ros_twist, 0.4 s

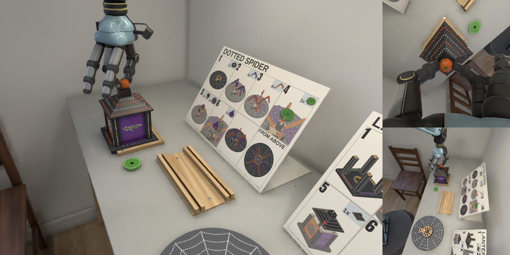R 768 263 205, 0 0 -100, -96 -27 0, 25, tips 0 -26 175, 30 112 167, 0 23 177, -30 111 167. Base. Camera 316 -330 479, 69 51 -52, 61 -79 3

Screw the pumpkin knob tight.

twist: {linear: {x: -0.001, y: 0.000, z: -0.003}, angular: {x: -0.02, y: 0.00, z: -1.71}}
gripper: {position: 0.011}
thumb: {thumb_x: 0.000, thumb_y: 0.000, thumb_z: 0.000}
index: {index_x: 0.000, index_y: -0.025, index_z: 0.015}
middle: {middle_x: 0.000, middle_y: 0.000, middle_z: 0.000}
ring: {ring_x: 0.000, ring_y: -0.023, ring_z: 0.015}
cmd_vel: {linear: {x: 0.000, y: 0.000}, angular: {z: 0.000}}
